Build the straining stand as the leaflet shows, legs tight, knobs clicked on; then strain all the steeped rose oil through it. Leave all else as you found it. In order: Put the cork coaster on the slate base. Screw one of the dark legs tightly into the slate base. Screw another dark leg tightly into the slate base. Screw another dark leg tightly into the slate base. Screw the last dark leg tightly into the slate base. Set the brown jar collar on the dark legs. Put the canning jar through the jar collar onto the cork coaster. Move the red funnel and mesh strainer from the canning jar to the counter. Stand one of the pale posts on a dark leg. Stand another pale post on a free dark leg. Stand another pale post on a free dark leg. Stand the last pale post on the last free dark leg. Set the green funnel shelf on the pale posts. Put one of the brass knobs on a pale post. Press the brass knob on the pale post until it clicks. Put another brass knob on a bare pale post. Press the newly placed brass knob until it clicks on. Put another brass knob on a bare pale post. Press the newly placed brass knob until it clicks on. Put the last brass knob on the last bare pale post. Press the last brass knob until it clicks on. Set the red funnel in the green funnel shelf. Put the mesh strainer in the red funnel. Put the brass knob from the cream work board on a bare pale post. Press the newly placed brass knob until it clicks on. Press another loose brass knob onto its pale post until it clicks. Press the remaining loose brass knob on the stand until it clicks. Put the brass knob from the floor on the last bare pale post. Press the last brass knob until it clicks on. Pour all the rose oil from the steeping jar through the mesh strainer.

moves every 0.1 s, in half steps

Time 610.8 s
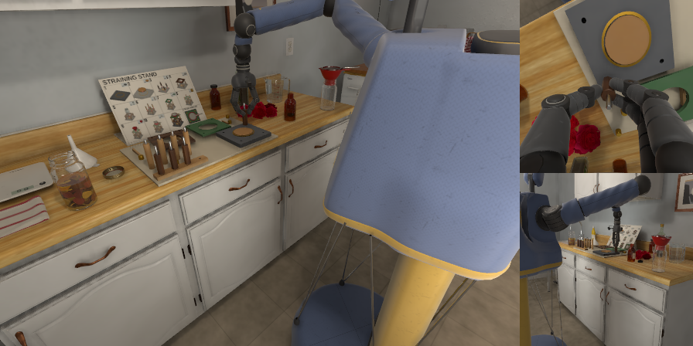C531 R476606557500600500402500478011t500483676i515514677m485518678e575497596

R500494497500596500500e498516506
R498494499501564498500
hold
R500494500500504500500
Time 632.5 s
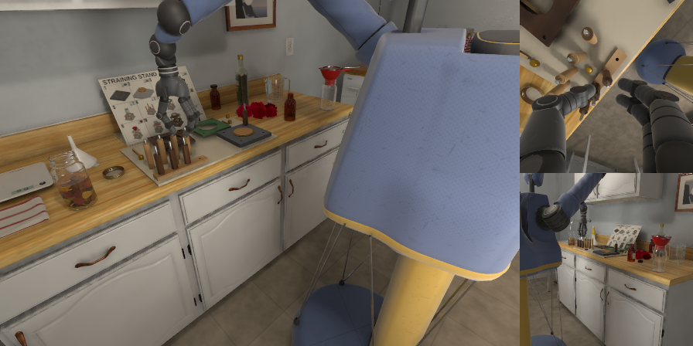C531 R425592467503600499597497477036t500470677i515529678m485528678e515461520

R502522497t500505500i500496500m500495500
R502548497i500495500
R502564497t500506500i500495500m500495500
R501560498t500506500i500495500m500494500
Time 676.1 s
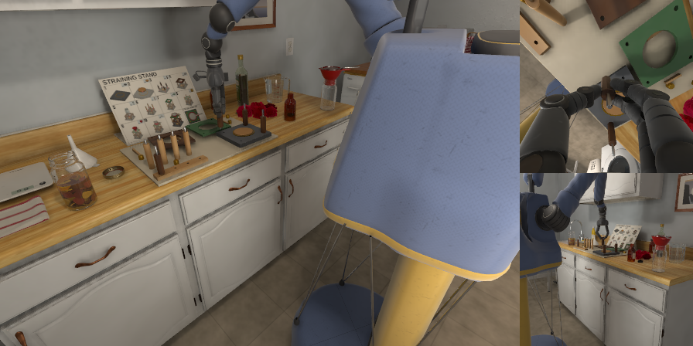C531 R452594525499600503487497599012t500481676i515516677m485516677e546443531

R520510570502442501500e521530571
R511510551502456501500e512526554
R506506535503468500500e504522538
R503504520501480498500e498518523
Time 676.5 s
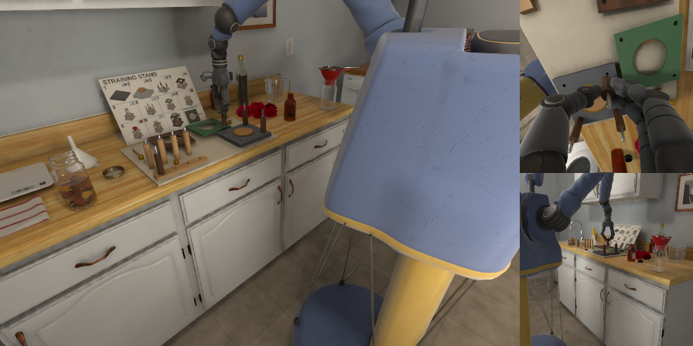C531 R454597536498600503458496591012t500481676i515516677m485516677e550447544

hold
hold
hold
hold
R500496497502500501500
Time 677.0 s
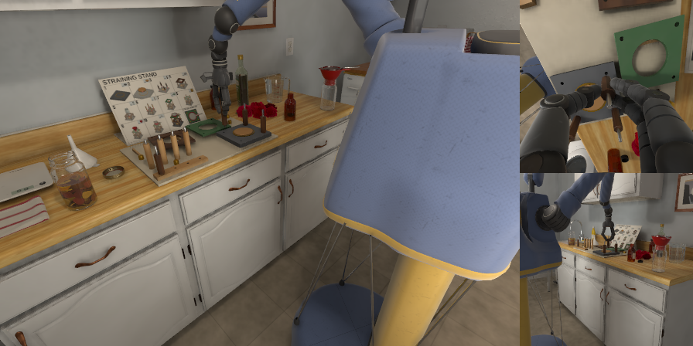C531 R454597536498600503457497590012t500481676i515516677m485516677e551448544

hold
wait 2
R500500497
R498504496e490514513
R496508495e488520519
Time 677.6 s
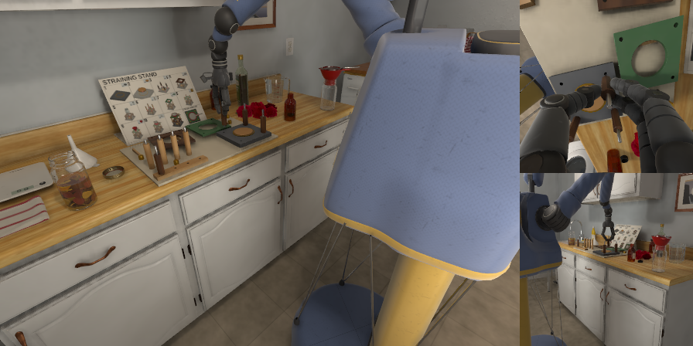C531 R453598536498600503457496590012t500481676i515516677m485516677e550449545

R495508496e487522518
R494506495503500500500e486520515
R495506494e486520515
R498508493e487520518
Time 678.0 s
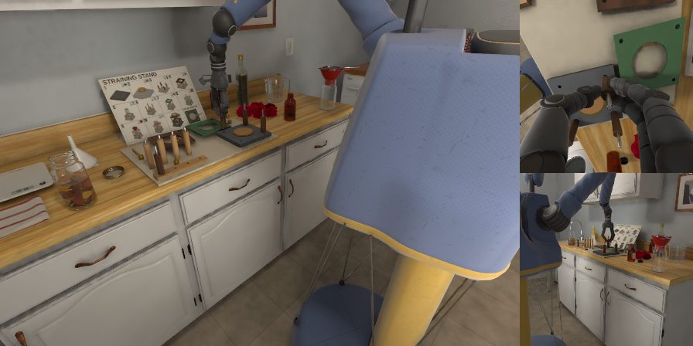C531 R452600536498600504457495590012t500481676i515516677m485516677e548452548

R498508496e490522520
R498508496e492522521
R500510497e491522518
R500510497e492520517
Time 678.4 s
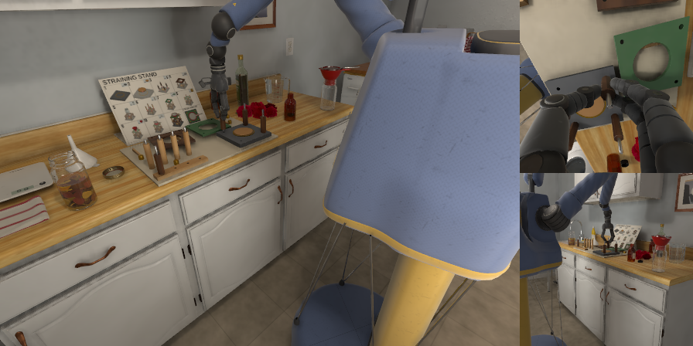C531 R452602535498600504457495590012t500481676i515516677m485516677e547455551

R500508497e492520517
R501508496e492520517
R501510496e492520517
R500498497e496504502
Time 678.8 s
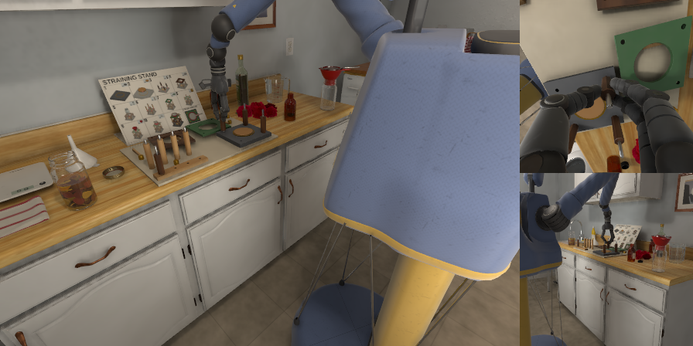C531 R452604535498600504457495590012t500482675i515515677m485516677e547458554

R501496498
hold
hold
hold
hold
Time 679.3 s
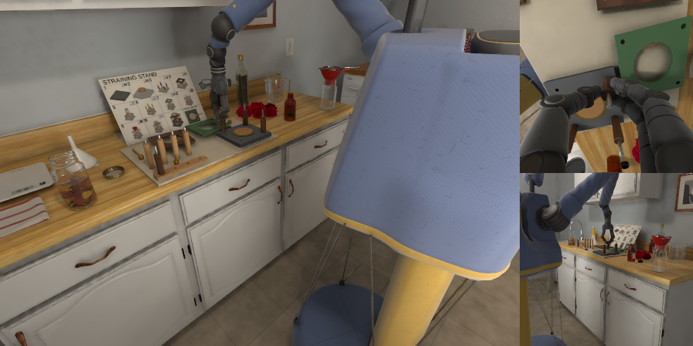C531 R452603535498600504457495590012t500482675i515516677m485516677e547457553

R503482500e507510518
R506466499e517516530
R509464502e520516533
R512474501e515512524
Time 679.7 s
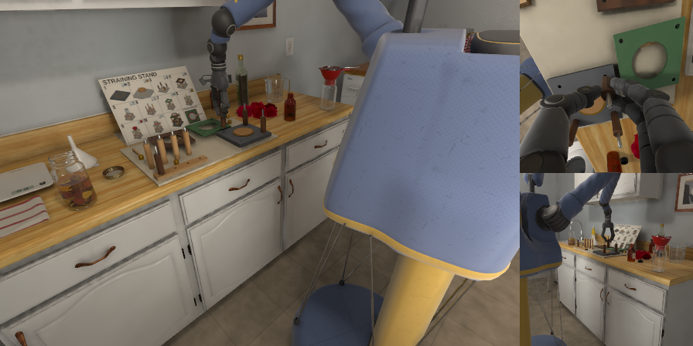C531 R453599536498600504457495590012t500482675i515516677m485516677e550459558

Re506508512
R502494497
hold
hold
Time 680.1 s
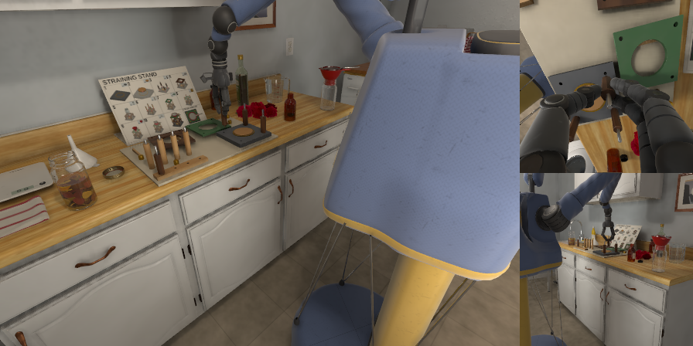C531 R453597536498600504457495590012t500482675i515516677m485516677e552459559

hold
hold
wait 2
R498500496e493514510
R496506495e491520516
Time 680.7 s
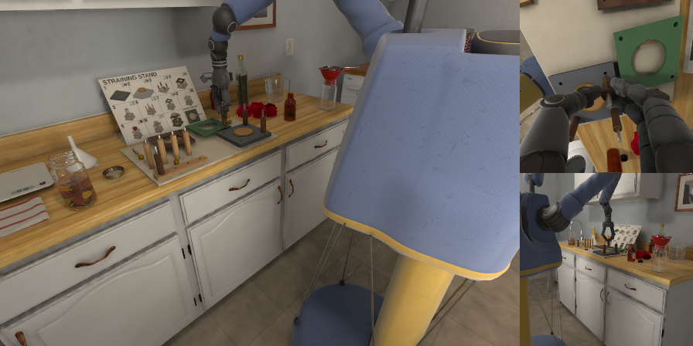C531 R453597536498600504457495590012t500482675i515516677m485516677e551460559

R496508495e488524519
R496508495e491524518
R496508495e491526518
R496508495
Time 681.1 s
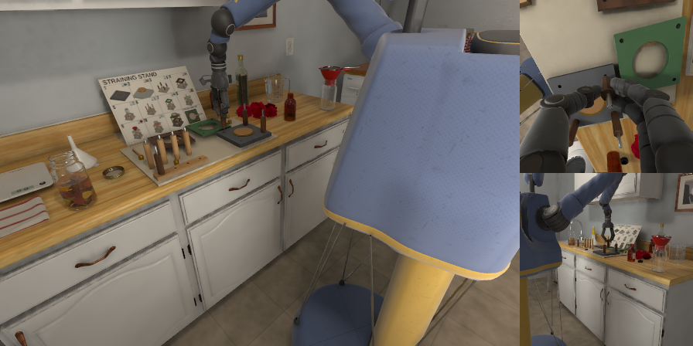C531 R452600536498600504457495590012t500482675i515516677m485516677e550464563

R499508494498500499500
R499510494
R501510496
R500508497
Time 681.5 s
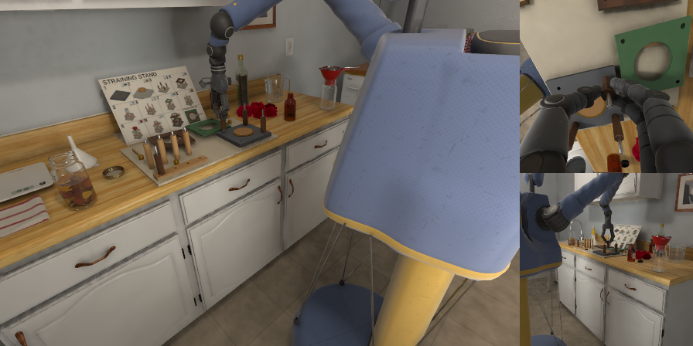C531 R452602535499600503457496590012t500482675i515516677m485516677e548466564

R500508497
R500508497
R502510497
R502510497
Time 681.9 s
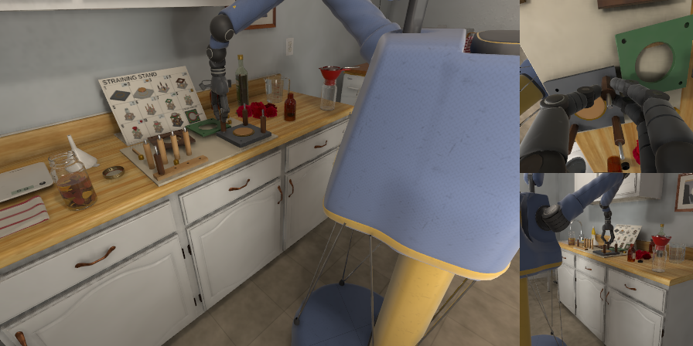C531 R452605535499600503457496590012t500482675i515516677m485517677e547467564

R501510498
R501496498
hold
R501498498
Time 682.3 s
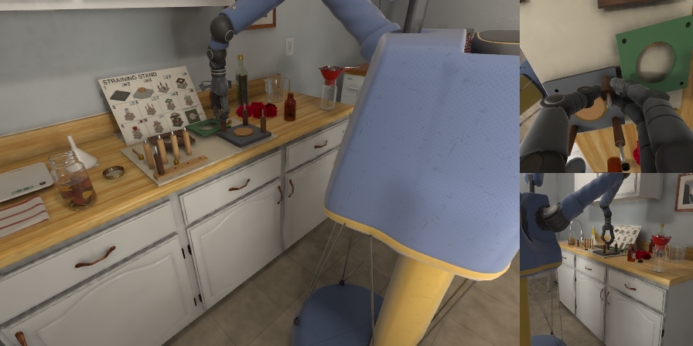C531 R452605535499600503457496590012t500482676i515515677m485516677e547468564

hold
hold
hold
R501498498500522500500
R500498497500548500500e496538529
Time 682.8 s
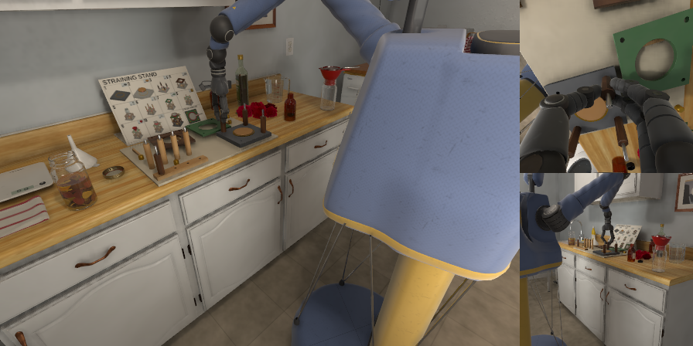C531 R452605535499600503466496594012t500481676i515515677m485516677e547468565

R500500497500576500500e495556544
R500498500500594500500
R498498499500604500500
R498500499500606500500
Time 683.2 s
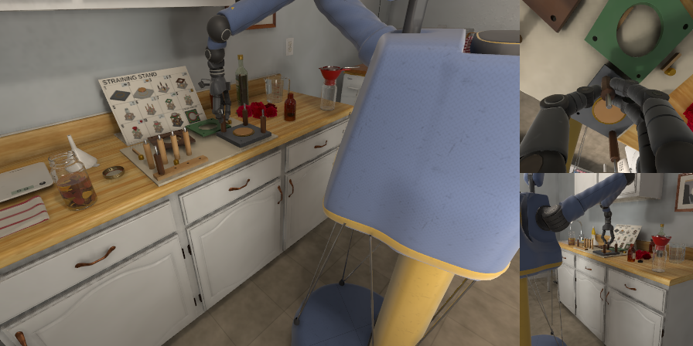C531 R451605535501600503531497595012t500481676i515515677m485516677e546477572

R500498500500606500500e493534520
R500500500500606500500
R500500500500604500500i500489496e496526515
R502498501500598500500e498514509
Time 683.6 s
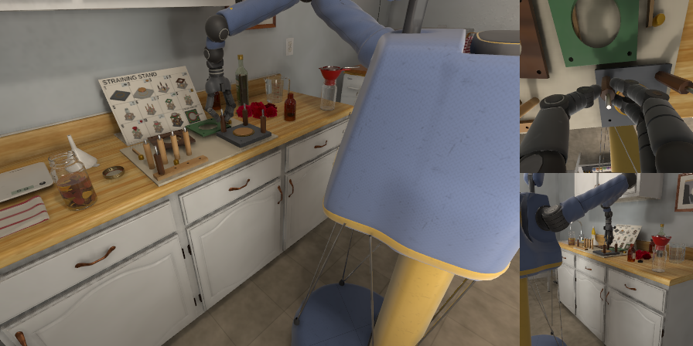C531 R451605536502600501588498548012t500481676i515515677m485516677e546483575

R502500501500594500500
R502500501500598500500
R502500501500602500500e502532521
R502500501500604500500
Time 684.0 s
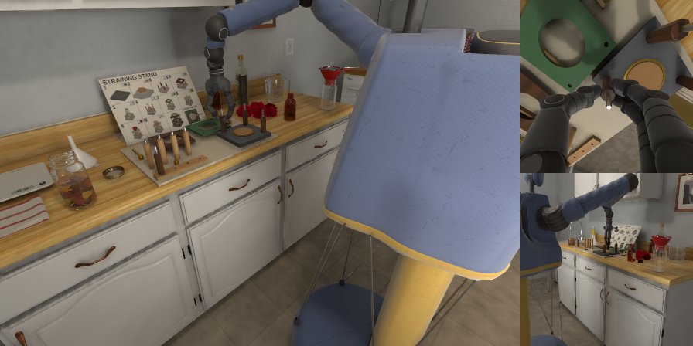C531 R451605536502600499598498479012t500481676i515515677m485516677e546487579

R503500500500602500500
R504500501500600500500e506534522
R504500501500600500500
R504500501500600500500e508528519
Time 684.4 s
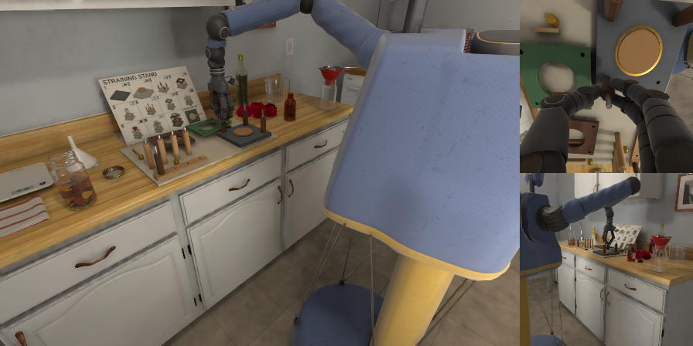C531 R451605536501600498559498420012t500481676i515515677m485516678e548493583

R506500499499602502500
R504500498500602500500e507526518
R504500498500600500500
R504500498500600500500
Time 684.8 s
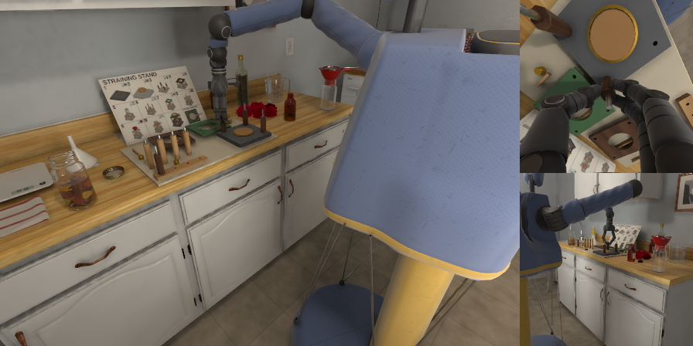C531 R452605536498600498491498400012t500482676i515515678m485516678e549498586

R505500496500602500500e505524514
R505500496500602500500
R504500495500598500500i500487496m500485494
R502500497499596502500e501514506
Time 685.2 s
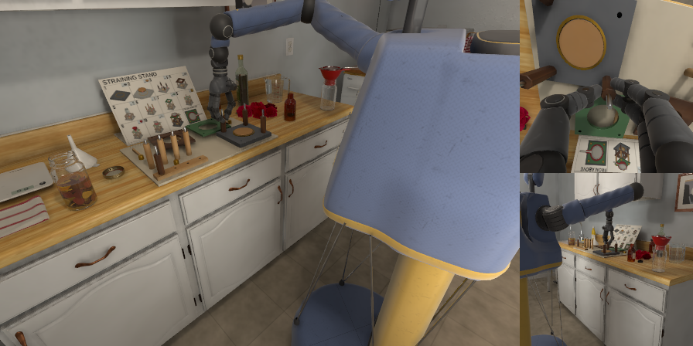C531 R452605536497600499428497431012t500482676i515516678m485517678e550503588

R502500497500594500500e500498500
R502500497500594500500
R501500496500592500500e495490494
R501500496500582500500e498478489
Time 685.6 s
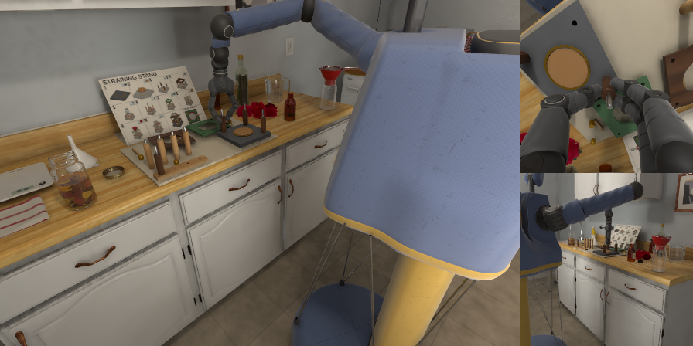C531 R452605536496600501401496490012t500482676i515516678m485517678e550502588

R501500496500548500500
R501500498
R501500498500502500500
hold
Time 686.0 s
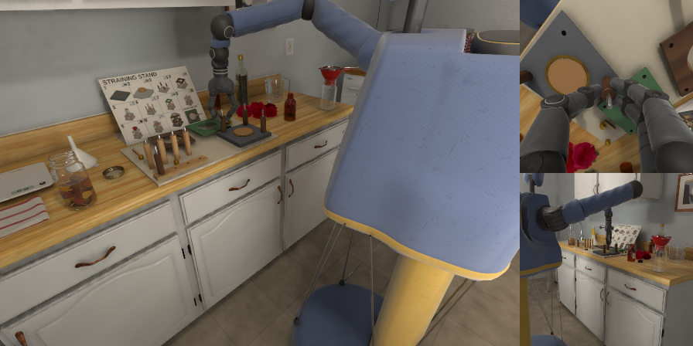C531 R452605535496600501400496504012t500482676i515516678m485517678e550500587

hold
R500498497500500500500
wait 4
R500498497500500500500
hold
hold
R501498498502498501500t500514494i500489496m500487495e500494497
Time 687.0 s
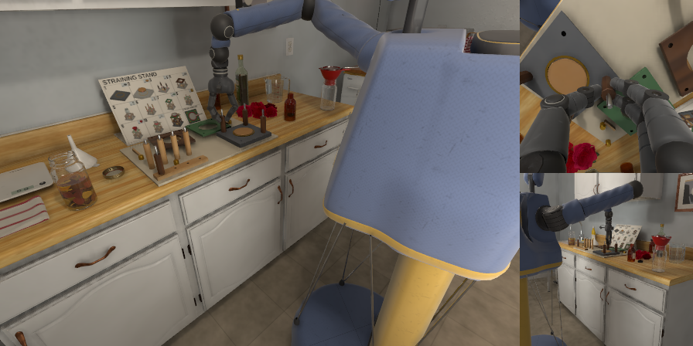C531 R452605535496600500400496505012t500482676i515516678m485517678e550500587

R501500498503494500500t500506498i500495499m500494498e500484493
R501500498503488500500t500499500i500501500m500501500e499488494
R501500498501478498500t500498500i500502500m500502500
R500500500501448498500t500497500i500503500m500503500
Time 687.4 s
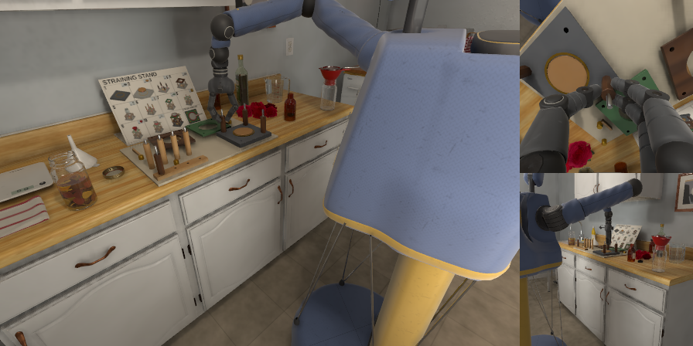C531 R452605536496600501400496496015t500480676i515517678m485518678e550497586

R500500500501418498500t500497500i500503500m500504500e502492497
R500498500501402498500t500497500e503482492
R501496498501400498500t500499500i500502500
R500496497501400498500i500501499e498480489
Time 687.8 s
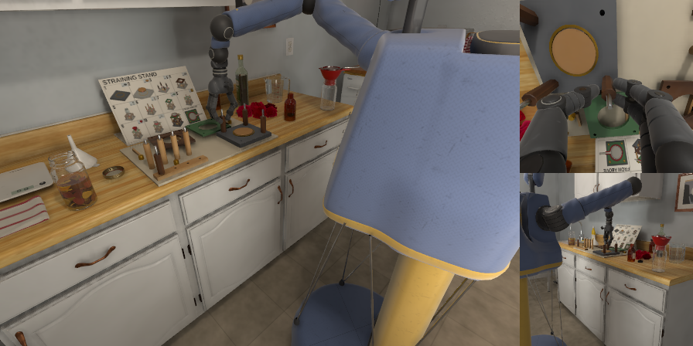C531 R452606536497600500423498437022t500477676i515521679m485522678e550493584

R498498499501400498500i500503500
R497496498503400500500i500502500m500501500
R498496499503400500500t500499500e494478485
R500496497503400500500
